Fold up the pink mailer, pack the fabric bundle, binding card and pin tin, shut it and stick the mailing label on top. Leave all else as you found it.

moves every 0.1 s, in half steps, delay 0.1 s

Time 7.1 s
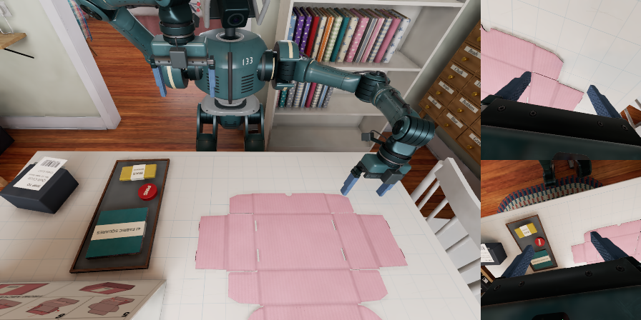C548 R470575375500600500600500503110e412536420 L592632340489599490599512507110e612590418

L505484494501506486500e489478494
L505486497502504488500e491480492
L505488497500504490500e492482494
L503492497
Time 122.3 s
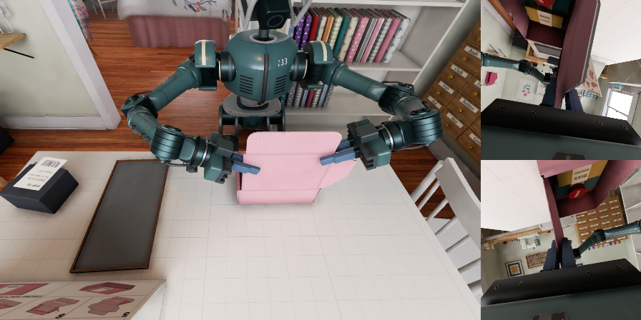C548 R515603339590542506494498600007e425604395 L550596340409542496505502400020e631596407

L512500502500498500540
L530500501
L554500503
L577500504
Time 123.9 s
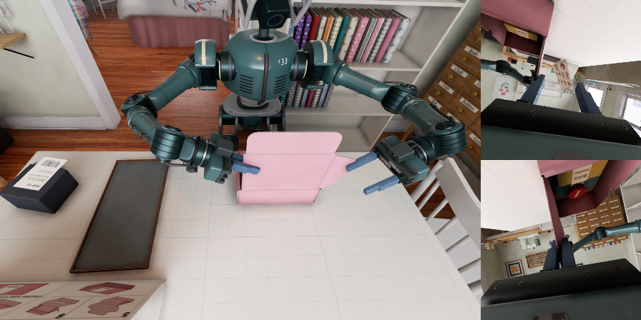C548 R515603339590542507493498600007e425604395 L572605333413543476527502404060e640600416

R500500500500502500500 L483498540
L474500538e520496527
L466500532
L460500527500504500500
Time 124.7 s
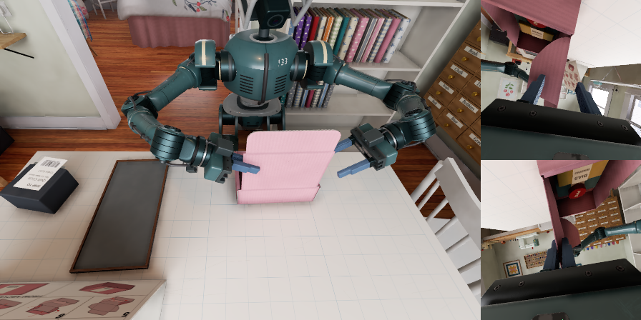C548 R515603339590542507493498600007e425604395 L558605343412543481521501402058e642600418

L464500494500512500482
L471500494500510500500
L481500492500510500481
L484500492500510500500
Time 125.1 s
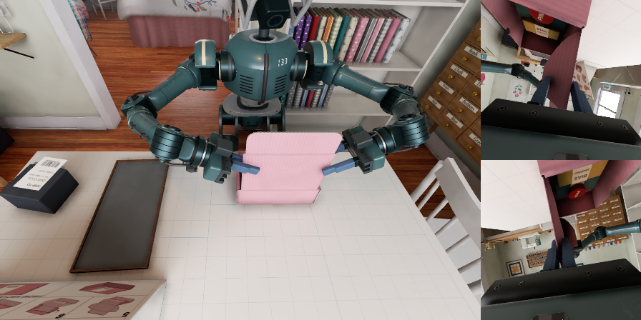C548 R514603339590542506494499600007e425604395 L552605342410543490512502401027e636601412

L488500493499508502480
L491500495499506502500
L493500499500504500491
L493500499500504500494
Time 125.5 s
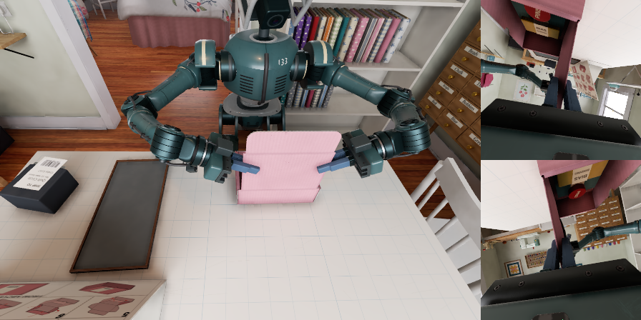C548 R514603339590542507493499600007e425604395 L551605341410542493508502400009e634601409

L496500499500504500495
hold
hold
hold
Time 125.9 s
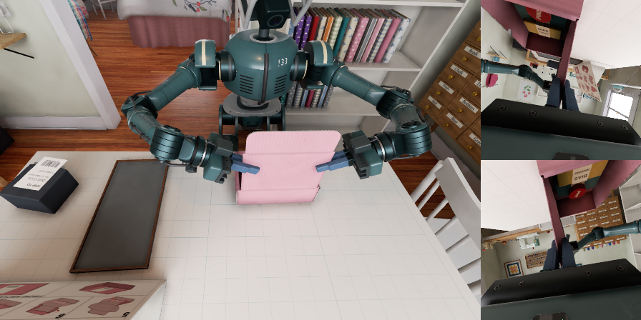C548 R514603339590542507493499600007e425604395 L550605341409542497505502400006e632601408

L500500500500492500512
L505500504500488500530e519492515
L513500506498486499500
L524500509498484499531
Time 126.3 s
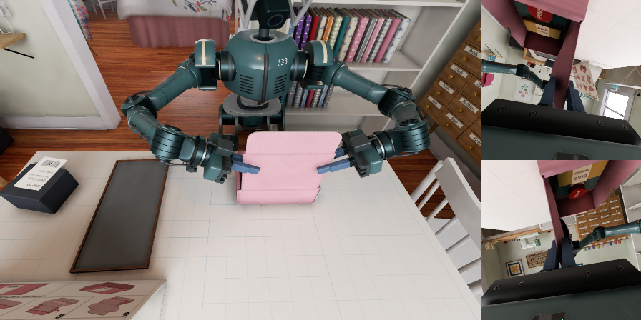C548 R515603339590542506494498600007e425604395 L552605342410542491511502401030e636600411

L535500511500482500500
L548500511500482500521
L562500510500488500500
R500500503497500500500 L569498510500494497500
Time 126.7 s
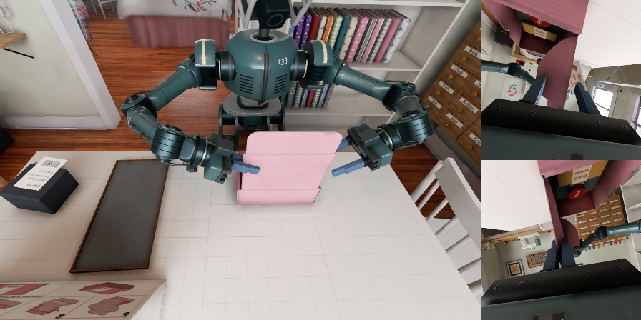C548 R515603339590542506494499600007e425604395 L562605344412543480522501403060e643600420

R499502514480500499500 L555488512495496488500
R499506530463500498500 L534474518489496475500e516464521
R495512540450500498500 L525462523485498464500e510448516
R494518545443498497500 L526458524485498459500
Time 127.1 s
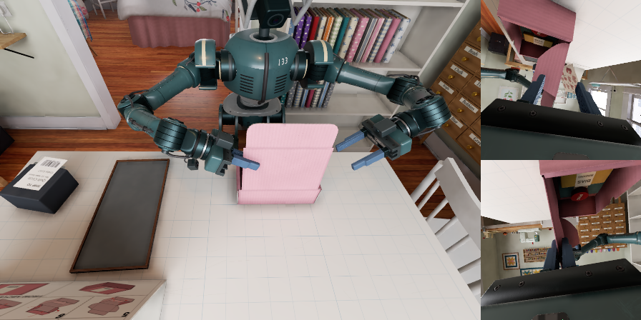C548 R515604345591541495495523597007e418607401 L571600348420555475524490403060e647594425

R496524543441498496500e447524555 L529458524485496459500
R495530540441498496500 L528456526485496459500
R496532536446500497500 L526460522485498462500
R497530529456500500500 L514466517488498467500
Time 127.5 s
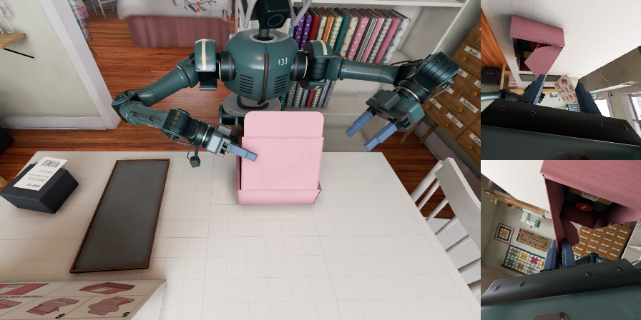C548 R514609354592532479496563578007e408612412 L577591353440572465521472406060e648585428

R497520516476498501500 L469478516490498471500
R496512505 L422488516490498474500
R496506499500500500500 L396494516491500477500
L394492516492498478500
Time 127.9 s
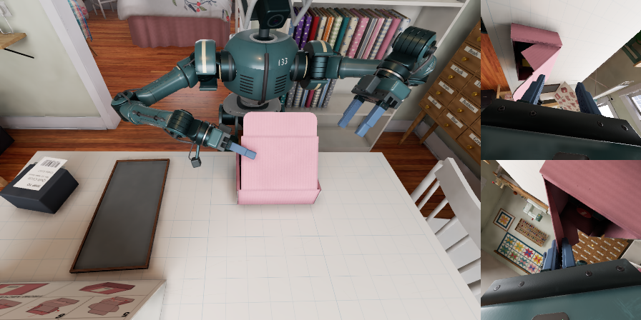C548 R514611356592529476496571570007e406614415 L564587357456580459515461409060e641577421

L396492516492498478500e433444450
L396492516491498477500e424440453
L399492515491500477500e416442457
L406492513491500480500
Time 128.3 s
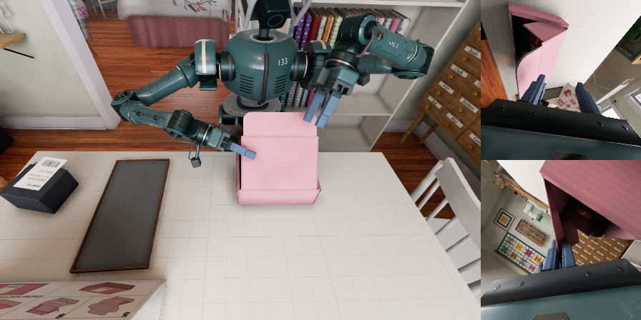C548 R514611356592529475496571570007e406614415 L542585360470583453509453412060e625565411

L430494510494498485500
L456496506496500492500
L480498502498500496500
L494500501
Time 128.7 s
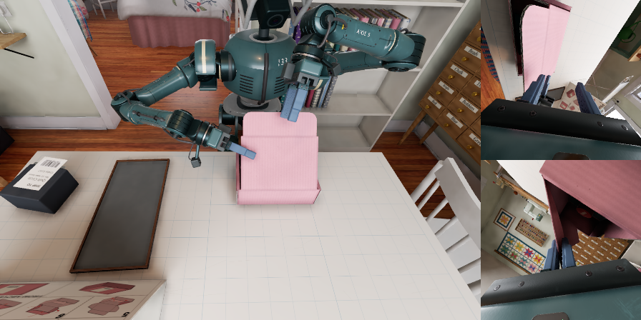C548 R514611356592530475496571570007e406614415 L531584362478584450505450414060e614559407

hold
hold
hold
hold
L500518516500504500500
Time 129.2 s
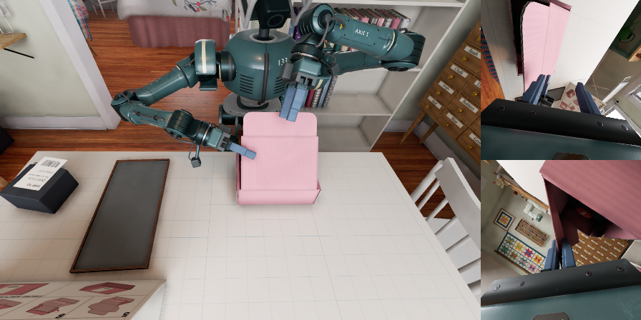C548 R514611356592530475496571570007e406614415 L531585362478584450506450414060e614559407

L503536531500508500500
L502542533
L500540526
L499544517
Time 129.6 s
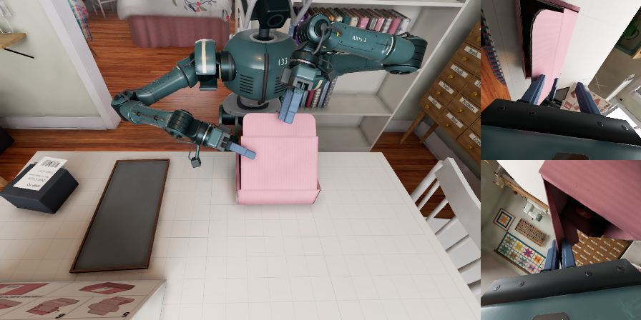C548 R514611356592530476495572569007e406614415 L531592368476583450503449414059e617562407

L501550508e511514499
L502556504e510516498
L501556498e508520494
L502550488e505522491
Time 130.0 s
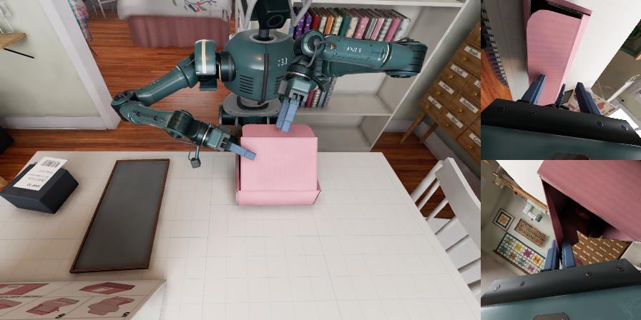C548 R514612356592530475495572569007e406614415 L531603369475583450503449414059e619565406

R498498499 L502544478501502498500e502524488
R499502502497502497500 L502540476e500522490
R499510507487500497500 L501538480e499518492
R500516516477498497500 L500538487e501518493
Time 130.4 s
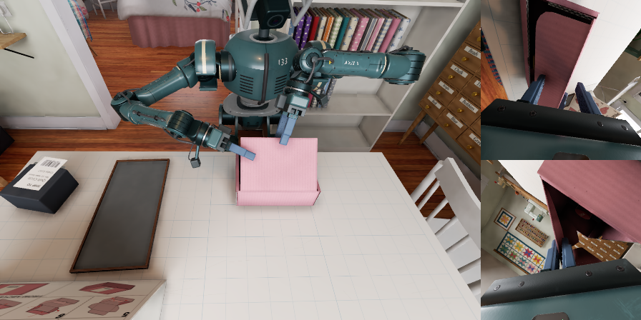C548 R514612356592528473496576565007e405614417 L532609366475584451502450413060e619569405

R500520516473498498500 L501540493e502516494
R502524517470498499500 L500540497
R502526517470498499500 L502540501
R500526516469496500500 L500540503
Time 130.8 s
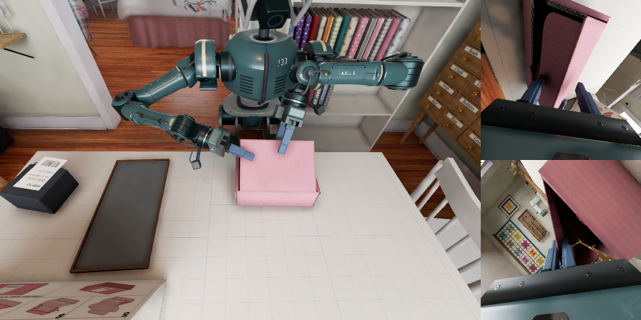C548 R513617359592520466497589546007e403618422 L532617366475584451502450413060e620573403

R501526514472496500500 L500536503
R502518510484498500500 L500524500
R502508507
R502504504502498501500
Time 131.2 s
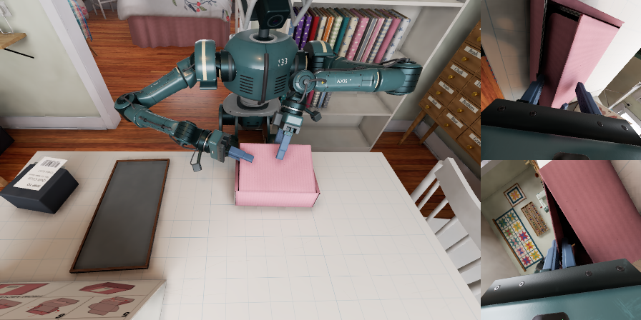C548 R513620360592515464497594533007e402621425 L531622367475584451502450413060e620575403

hold
L500500500499500502510
L499496514499502502500
R502502504 L497492529498504499500
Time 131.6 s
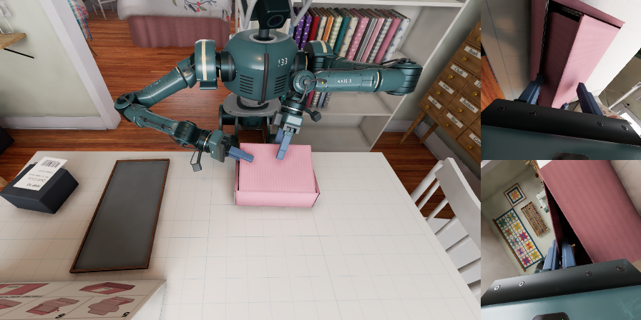C548 R513620360592515464497595533007e402621425 L531622368474584452502450413070e620575403

L495492537498504499500
R500502503502498501515 L495498537500504500500
L498502522
hold
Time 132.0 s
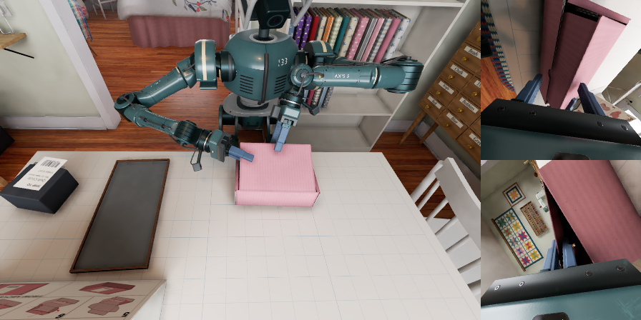C548 R513620361592516465496594533018e402621425 L531621375474583452499450414070e620574403

R501500498
R500500500 L500500500
R486496504
R470494511
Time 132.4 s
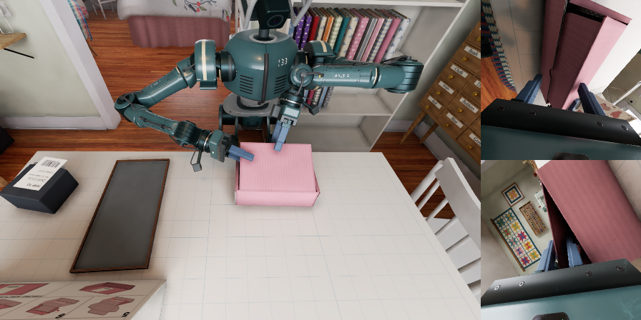C548 R511620361592516465496594533022e402621426 L531621375473584452499450413070e621574404

R448492519
R437490523
R438488524
R449490520 L499504502
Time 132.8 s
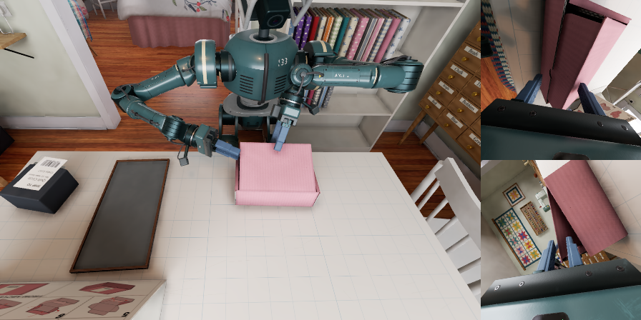C548 R500618366592516465496594533022e396616437 L531621375474583452499450414070e621574404

R471494513 L499518504
L500534510
L501538508
L501536506e498510496
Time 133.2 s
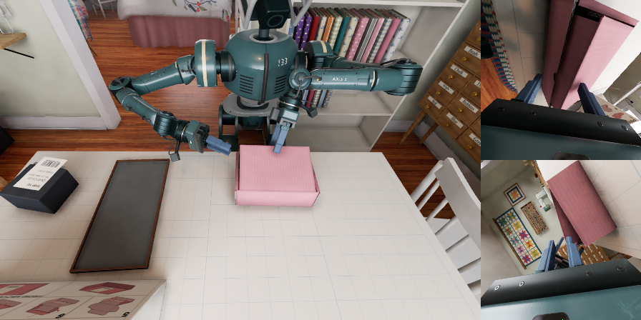C548 R496617367592516465496594533022e394614441 L531627376473583452499450414070e620577403

L499532504
L499528502
L500520500
L500512500
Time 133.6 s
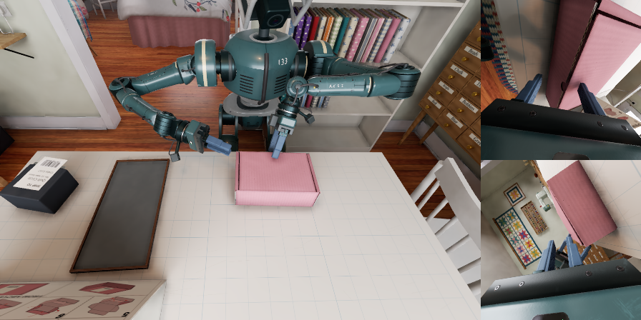C548 R496617367592516465496594533022e394614441 L531632377474583452499450414070e620579402

hold
L500498500
L500470500
L500440500
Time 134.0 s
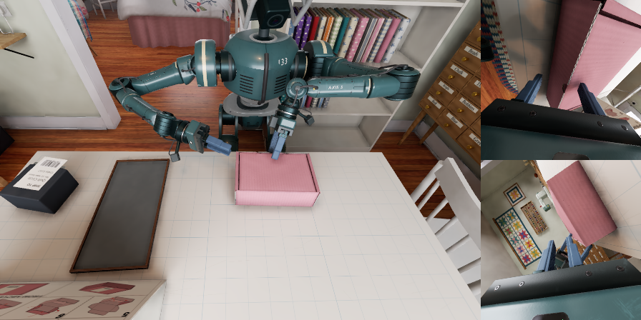C548 R496617367592516465496594533022e394614441 L531631377474584452499450413070e620578402

L500426500
L500430500
L500458500
L500484500
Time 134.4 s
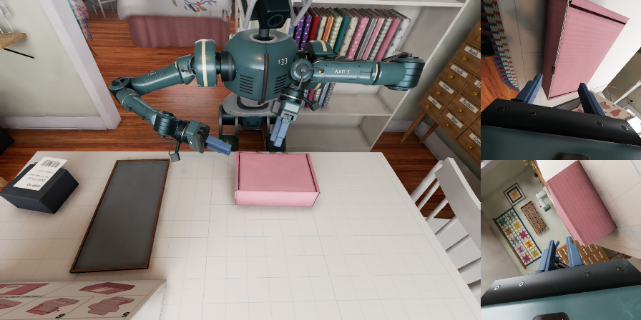C548 R496617367592516465496594533022e394614441 L531617377474584452499450413070e621572404

hold
hold
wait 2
R497502500
hold
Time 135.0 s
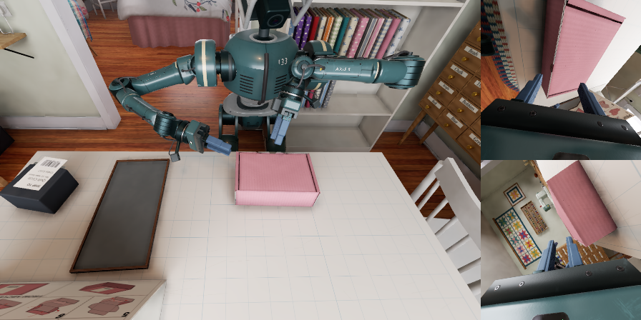C548 R496617367592516465496594533022e394614441 L531617377474584452499450413070e620571404

hold
hold
R480492483502506504500
R457482464501516511522
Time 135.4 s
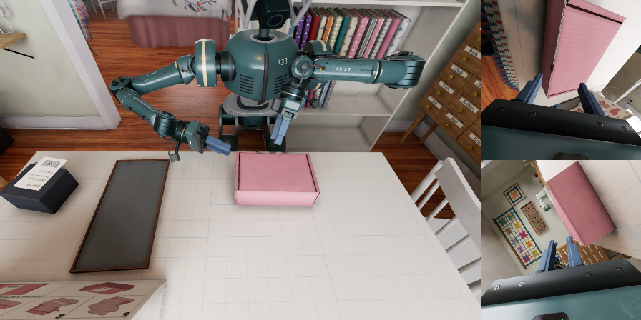C548 R495617366592517464496594534022e394613442 L531617377474584452499450413070e620571404

R432472444502524520500
R413468433504530524500
R398472432504532524500
R390480435504528524500
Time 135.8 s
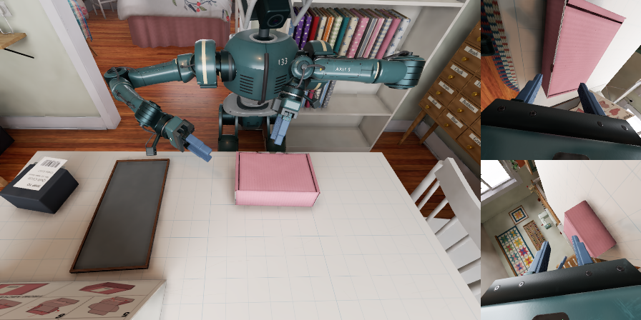C548 R477611353579532447488592537044e391603444 L531617377474584452499450413070e620571404

R385490441505522522500
R383500450503520521500
R380504460503518518500
R381504469506518515500
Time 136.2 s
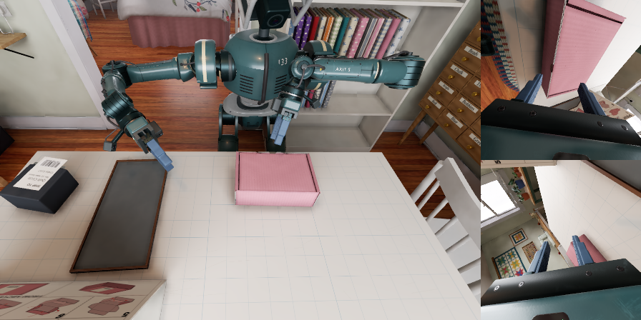C548 R452610342564544437481588543044e391600446 L531617377473584452499450413070e621571404

R376504478509520515500
R375502488510520513500
R376498496510520510500
R377494505512520507500
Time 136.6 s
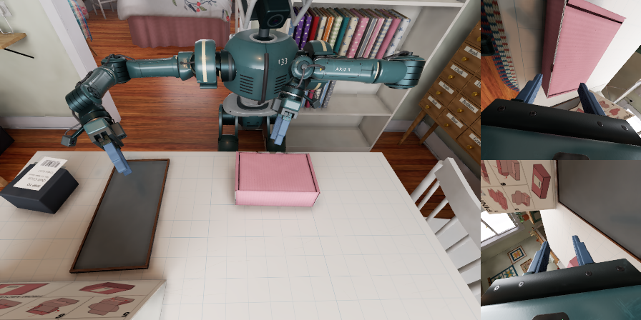C548 R421610339548555432480583553044e390596450 L531617377473584452499450413070e621571404

R376492515512520505500
R379490524513522503500e496482520
R381492534514522501500
R385492542515520497500
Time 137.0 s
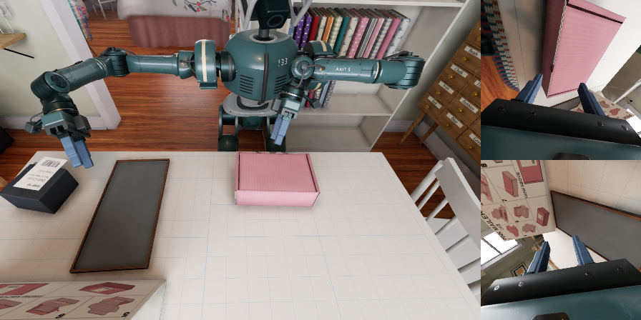C548 R398608344538561431487577562044e390592454 L531617377473584452499450413070e621572404

R390496552515518494500 L500500500
R394498560515518491500
R400506568515516491500
R410518571513514490500
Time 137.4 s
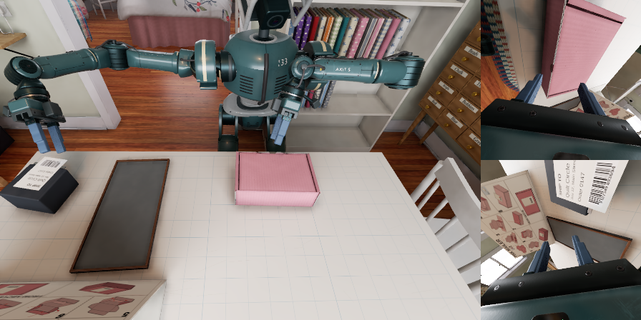C548 R373609359533567434502570572044e390587459 L531617377473584452499450413070e621572404

R433542556512512489500
R457562537510510490500
R480558518508508494500
R494538508
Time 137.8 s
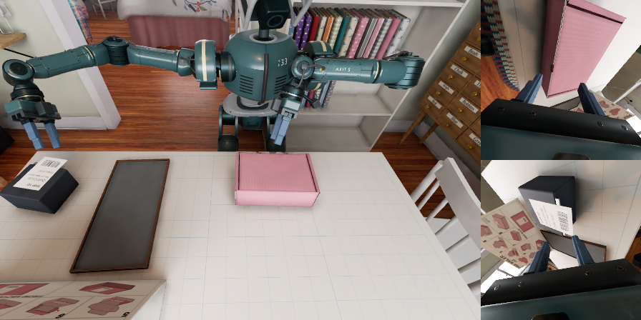C548 R364620366533569436511565576044e390586462 L531617377474584452499450413070e621572404

R500518503501502498500
hold
hold
hold
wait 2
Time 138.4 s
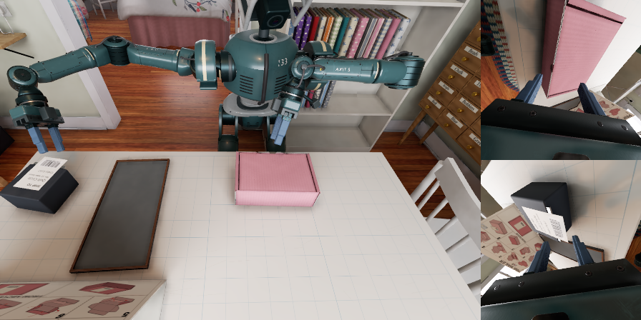C548 R365621366533569436512564576044e390586462 L531617377474584452499450413070e621572404

R501500498
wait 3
R499508494
R498516490
R496526483
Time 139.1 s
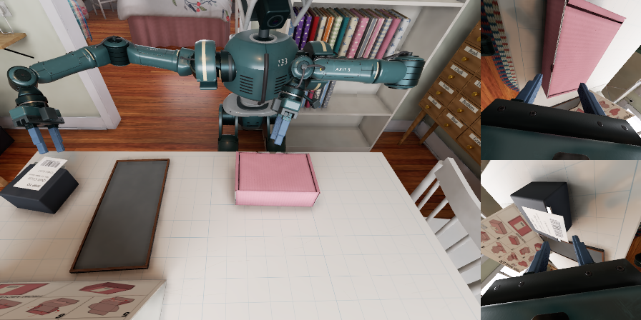C548 R365623365533569436512564576044e390587461 L531617377474584452499450413070e621572404

R495528478
R495522475
R494510479
R497492487
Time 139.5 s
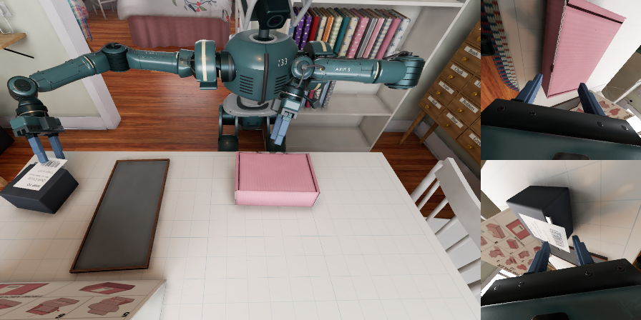C548 R364627360533569436512564576044e390591456 L531617377474584452499450413070e621572404

R500478497
R500474500
R500476497
R499474489
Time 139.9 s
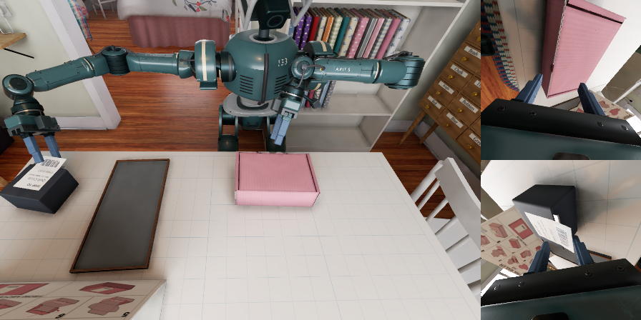C548 R363622359533569436512564576044e390592455 L531617377474584452499450413070e621572404

R498470483500500500460
R500482490500500500460
R500500503500502500460
R500510510502502501465
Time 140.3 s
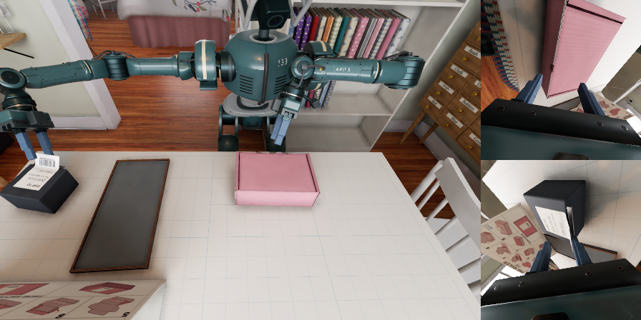C548 R363619358533569436512564576026e390594452 L531617377474584452499450413070e621572404

R501510511500500500500
R501512511
R501510511
R501506506
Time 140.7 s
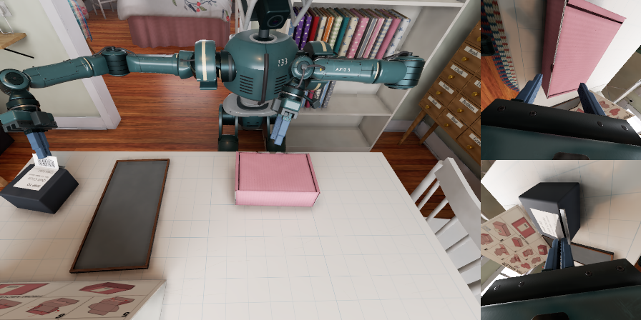C548 R363621360533569436512564576000e390591456 L531617377474584452499450413070e621572404

hold
hold
R502492501 L502486501502494501500
R502480501 L507472501505484504500e499478507
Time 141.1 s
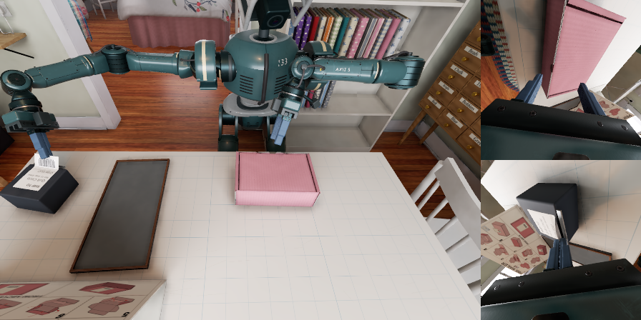C548 R363621360533569436512564576000e390591456 L531617377474584452500450413070e620571405

R502462501 L529466506508470509500e513476519
R500448500 L555468512511458512500
R501442498 L583480516513452513500
R505440494502500501500 L598496519513450513500
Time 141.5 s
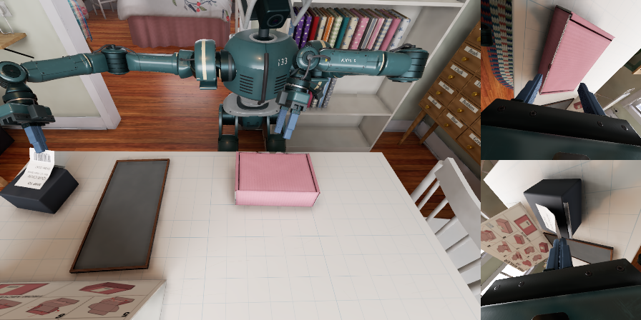C548 R363612361533569436512564576000e390592453 L539610379480585452524457413070e627568411

R536442472505502504500 L606502523513448513500
R566446448508504506500 L607504524513448513500
R582446435506504508500 L609504525514448514500e569524577
R586446433506502508500 L607504524514448514500e563524583
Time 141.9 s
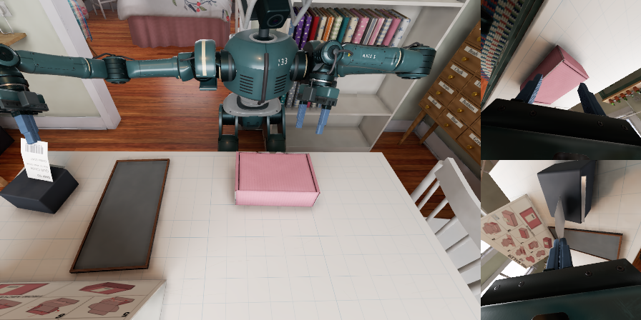C548 R373600353530573438511561578000e392598440 L562610383489588454560469426070e643573425

R588454438506502508500 L607502524513448513500
R596462440506504508500 L607502524514448511500
R603472445504504508500 L606502525515450513500
R607480448502504507500e523494454 L606502525514448514500
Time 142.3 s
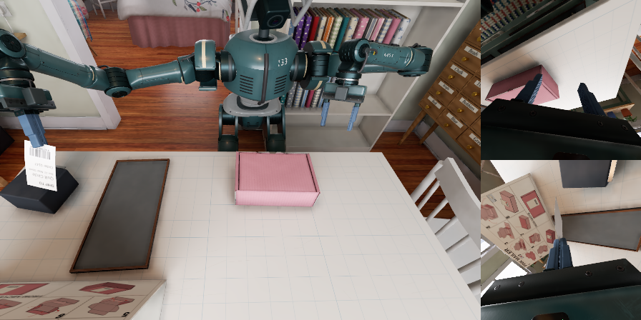C548 R393591340524577441509558581000e398599424 L585611389497592460586482452070e654581443

R609484455502502507500e527496455 L606504525513448513500
R611486459499502507500e529498452 L603502526513450513500
R616492466 L595502524512454510500
R617496472497500503500 L580502519511460509500
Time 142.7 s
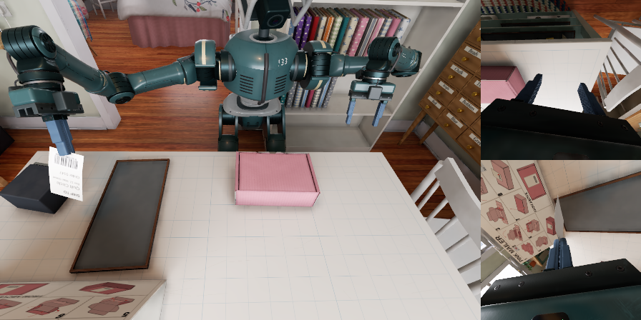C548 R420587330518579442508558581000e404598414 L610611395501595470599496491070e658589459

R617496477496500505500 L557502513508472506500
R618498483 L535502508505484504500
R621502491494498501500 L516500503502492501500
R621506498494496498500
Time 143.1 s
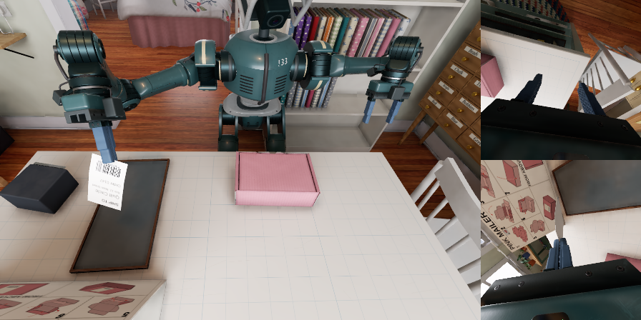C548 R443586326516578440507560580000e412599405 L618611397501597474600500505070e659592464

R623510505496494499500
R622510510496494499500
R620512518495494496500
R618516527495494493500 L500500500
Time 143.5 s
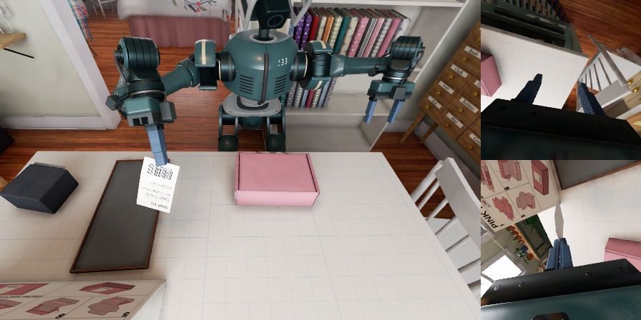C548 R469588328519576437504563578000e421601398 L619611397501597474600500506070e659592464

R617518534495492493500
R616520539497490495500
R614522544498490493500
R607526552499490492500
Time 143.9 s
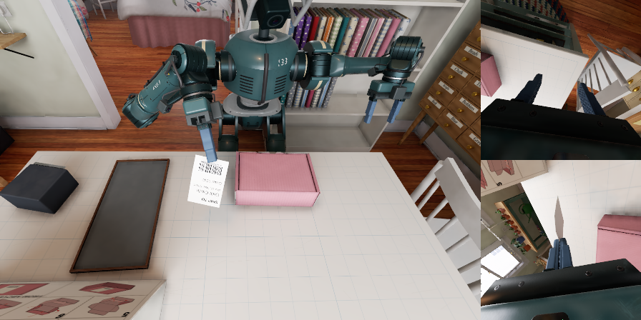C548 R494593336526573436503565576000e430605392 L619611397501596474600500506070e659592464

R604528562500488490500e537516484
R599528566502488488500
R587526564502488488500
R574524555502490491500
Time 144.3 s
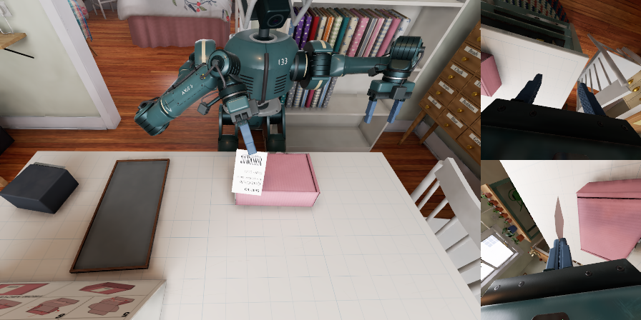C548 R516599349536570439501565576000e439608388 L619611397501596474600500506070e659592464

R552516540502492494500
R532510524
R515504510500498497500
R505502504
